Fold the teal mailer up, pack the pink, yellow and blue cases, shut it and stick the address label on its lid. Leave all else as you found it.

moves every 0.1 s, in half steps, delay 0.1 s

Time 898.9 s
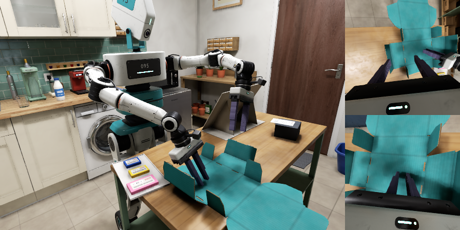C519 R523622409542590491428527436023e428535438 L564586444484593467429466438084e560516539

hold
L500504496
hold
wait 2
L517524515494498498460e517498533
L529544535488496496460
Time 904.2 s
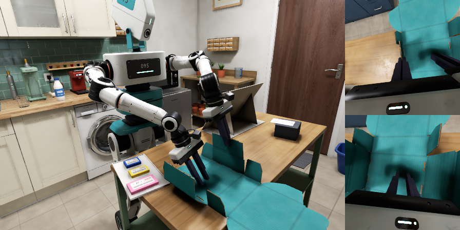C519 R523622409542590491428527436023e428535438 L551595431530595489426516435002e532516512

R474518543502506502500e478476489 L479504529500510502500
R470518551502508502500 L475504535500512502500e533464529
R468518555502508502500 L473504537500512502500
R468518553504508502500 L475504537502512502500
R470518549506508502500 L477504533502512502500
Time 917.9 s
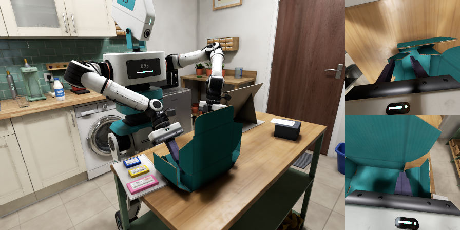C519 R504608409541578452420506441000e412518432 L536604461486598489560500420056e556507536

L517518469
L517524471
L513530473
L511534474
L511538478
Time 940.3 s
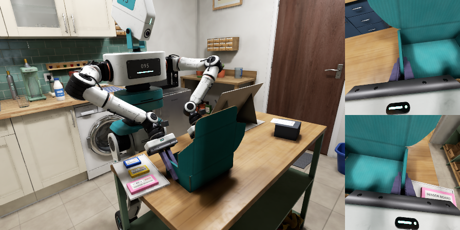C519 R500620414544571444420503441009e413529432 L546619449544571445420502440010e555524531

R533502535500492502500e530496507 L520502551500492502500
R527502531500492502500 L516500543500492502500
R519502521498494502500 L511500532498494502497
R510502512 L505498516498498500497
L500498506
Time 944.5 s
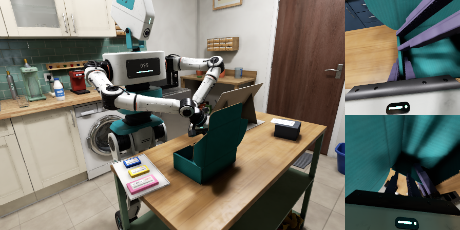C519 R555605454566572522439535571029e437544445 L551620460546570446424500435012e560525538

L496502496
hold
hold
hold
hold
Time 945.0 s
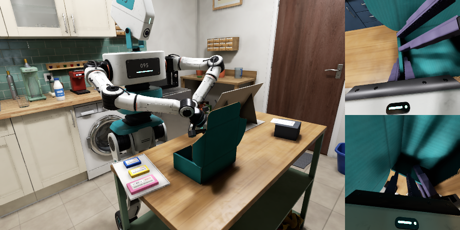C519 R555605454566572522439535571029e437544445 L551620460546571446424500435012e560525538

L504506498
hold
hold
hold
hold
L504506498
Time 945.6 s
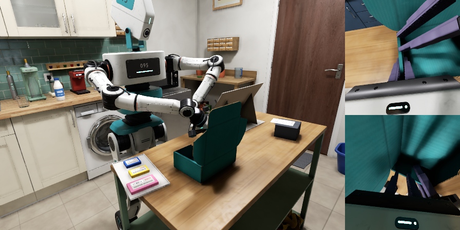C519 R555605455567571522439535571029e437544445 L552620461546570446424500435012e560525539

hold
hold
hold
R496528492490500508503 L504506496500500500520
R492498490490500510500 L502504496
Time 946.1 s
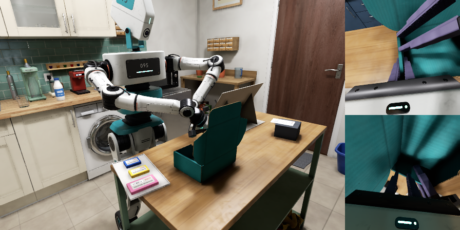C519 R555605455566572522439535571029e437544445 L552620461546570446424500435011e560525539

R475470479492502510500 L498492498504500502500
R449448464492504508500 L488476502506500504500
R416454449497506514500 L480452509510500510500
R396478442499508522500 L483438515515500513500
R388486438501510528500 L494440512517500517500
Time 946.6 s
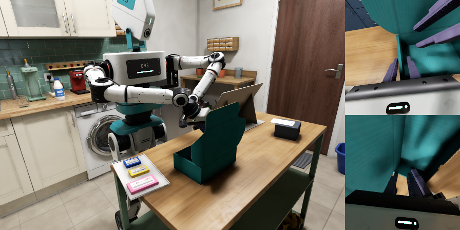C519 R541596446559579517438530573032e429535438 L549613461542576450424500435032e561520540

R386484440501512532500 L506450508517500521500e513460538
R386482438499514536500 L514454501517500523500e513472538
R384484438499514536500 L518456499517504523500e509472532
R384488446501512532500 L526456499511518518500e512474542
R382494454501510526500 L534456499504532510500
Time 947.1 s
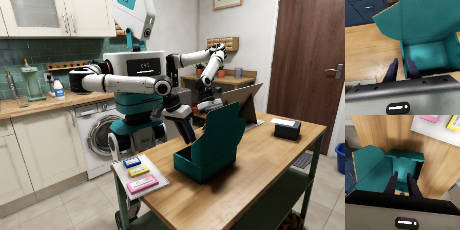C519 R511591429535593511442513580032e414524432 L552599463525589462422495437032e564508549

R383500464499508520500 L544458502498548502500
R383504470499506516500 L548458502492560498500
R387508474499506514500 L548460502490564496500
R393508474498506512500 L546460502490562494500
R391512474498504512500e428492507 L544462502490560494500
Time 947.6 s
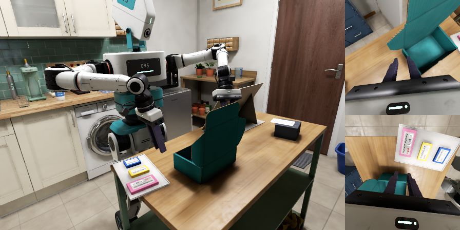C519 R480592421521597508447505585032e394521430 L564587463502587451402492481032e569508566

R387516474498504512500e426496511 L542464504490560494500
R385528474498504512500e427504515 L536470505490558494500
R387540472500504510500e429512519 L528478503492552494500
R387548472500504508500e431510523 L524482501492548496500
R389546474498504508500e433514525 L522482501492546496500
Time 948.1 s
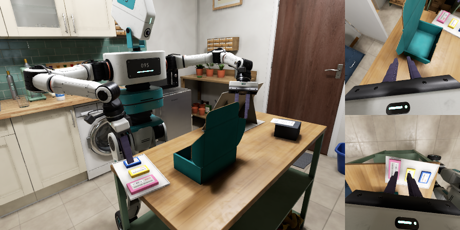C519 R449599413512599506450501587032e373521434 L574579464480583448405497533032e571514572

R425530483498502506500e457512518 L516486501494532496500
R472512495e486504507
R498502498
hold
hold
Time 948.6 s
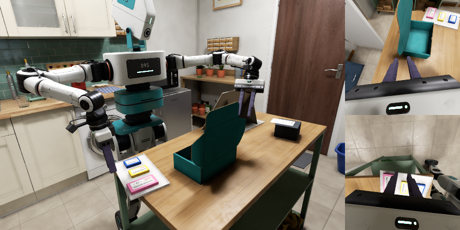C519 R436604410509599505451500587032e363523438 L576577464471582450413500549032e571517569

hold
R500498502
R498498502
hold
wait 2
R500532502498500504540
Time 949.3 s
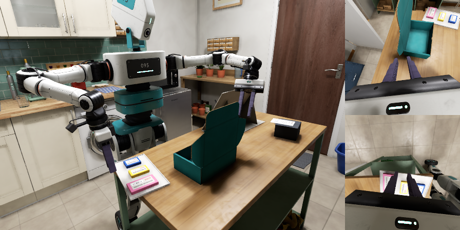C519 R436604411509599505451500587032e363523438 L576577464471582450413500549032e571517569

R500566502496502508540
R500576502496500510540
R500566502494500508540
R502554504494500506540
R504542504496500506533
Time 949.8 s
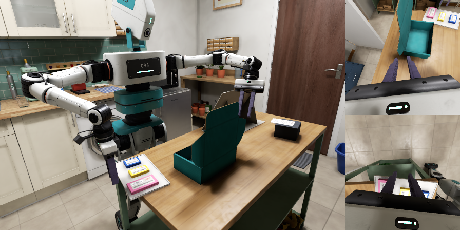C519 R436620411502600502452499588062e369528436 L577577464471582450413500549032e571517569

R512522506
R520504509
R530496511500492500500
R536498509500486500500e530498491
R540500506500482498500e532498491
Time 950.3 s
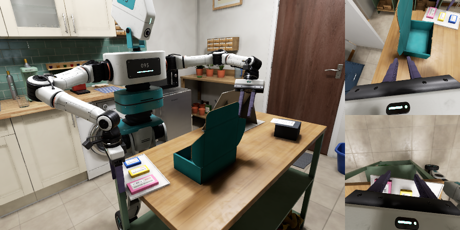C519 R440624413499600501450499586084e374529434 L576577464472582450413500549032e571517569

R540500506500480498500e536498491
R536498507500482500500
R532498507500486500500
R518498503500492500500
R506496500
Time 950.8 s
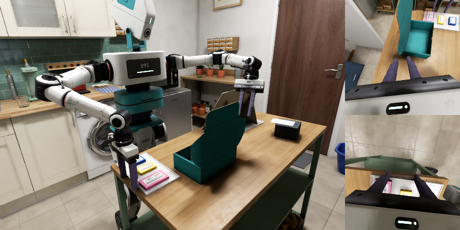C519 R450624415499600501437499577084e383529432 L576577464472582450413500549032e571517569

R498476496
R498452496496500502500
R522438507490498510500
R555440520485498519500
R587460523481498523500
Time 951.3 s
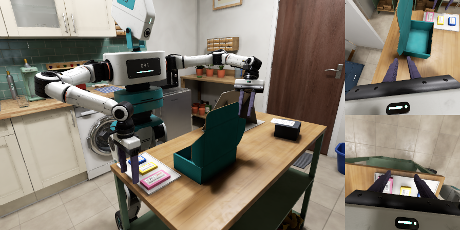C519 R454613416495600496435500576084e390524431 L576576464472582450413500549032e571517569

R605482518479498523500
R613494516481498523500
R605496514481500521500
R566496511488500512500
hold
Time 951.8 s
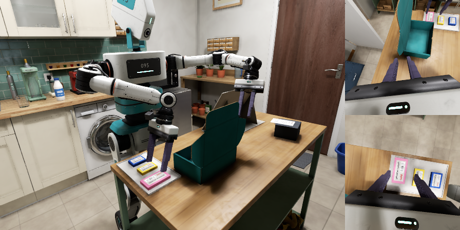C519 R479609420476595480434499576084e423524435 L577577464472582450413500549032e571517569

hold
hold
R494512494498500500500
R487522486
R483528483
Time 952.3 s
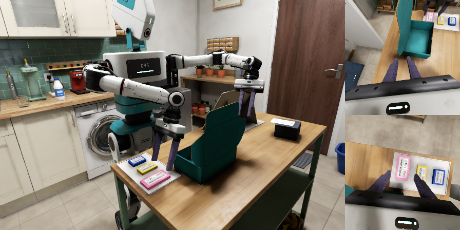C519 R481609420474594478434500576084e427525436 L576577464471582450413500549032e571517569

R483526483500502498500
R483530485
R483534485
R487534486
R494528492
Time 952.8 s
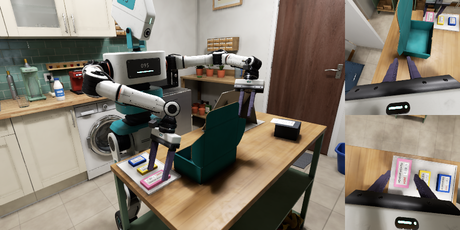C519 R476618415474594478435500576084e423530435 L576577464471582450413500549032e571517569

R498516498
hold
R500502500
hold
R500502500500500500470
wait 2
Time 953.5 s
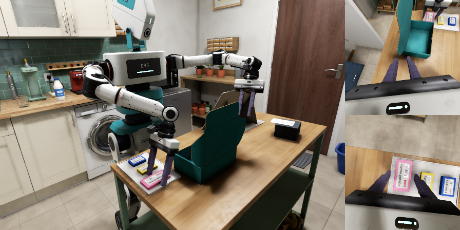C519 R476621415475594477435501576084e423531435 L576577464471582450413500549032e571517569

hold
hold
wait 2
R498502502500500502495
hold
hold
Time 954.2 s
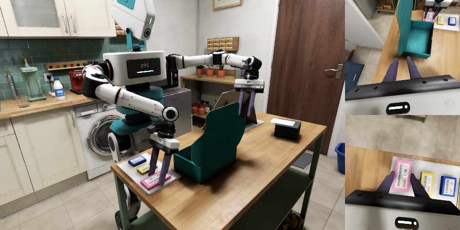C519 R476621414474594477436501576057e423531435 L576577464471582450413500549032e571517569

R500498500e506492502
R502480500500494502500
R508458500500484500500
R518436501500464500500
R528426501500442500500
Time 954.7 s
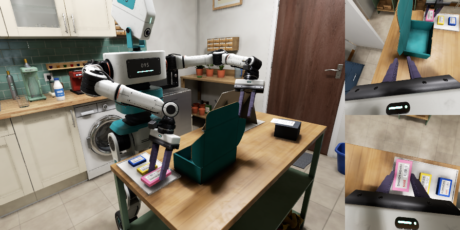C519 R478613415478594474425501566057e422525435 L576577464471582450413500549032e571517569

R532442499500432500500
R532464499500432500500
R534474499500432500500
R534476501500430502500
R532474501500430500500
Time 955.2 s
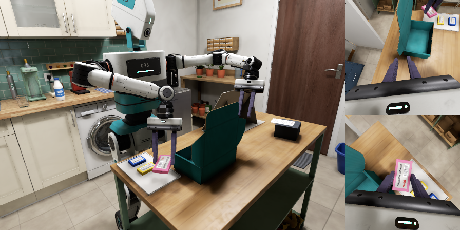C519 R486603415495594466401500514057e418518433 L576577464471582450413500549032e571517569

R536476507500434500500
R567482529500442500500e520486507
R600490554500450500500
R615494568500456500500
R615494570500458500500
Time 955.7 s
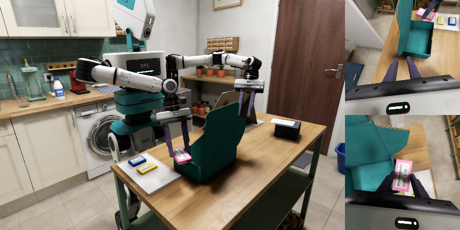C519 R508598425515594469410500456057e425516436 L577577464471582450413500549032e571517569

R611496568500458500500
R605496566500462498500
R588506563500478498500
R572514557
R564516554
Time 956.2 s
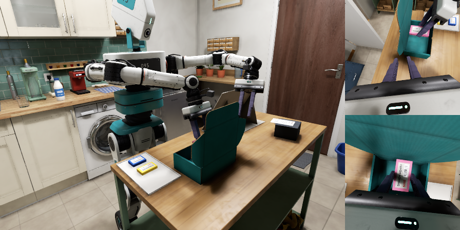C519 R532598441522594474424500435057e442519445 L576577464472582450413500549032e571517569

R558520548
R535538531
R512558510
R500568498
R498566498
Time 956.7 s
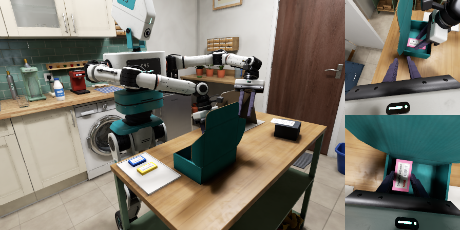C519 R541609449522594474424500435057e454526456 L576577464472582450413500549032e571517569

R500554500
R500540500
R500530500
R500522498
hold
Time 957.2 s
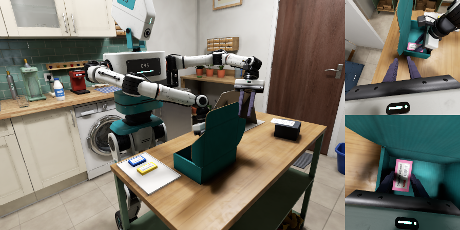C519 R541621449522594474424500435057e455534458 L576577464471582450413500549032e571517569

R500502500
R500502500
hold
R500502500500500500510
R500502500500500500508
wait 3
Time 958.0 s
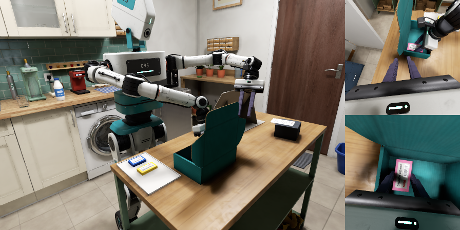C519 R541622449523594474424500435065e455535458 L576577464471582450413500549032e571517569

hold
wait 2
R500494500
R500470500
R498440500
R496408502
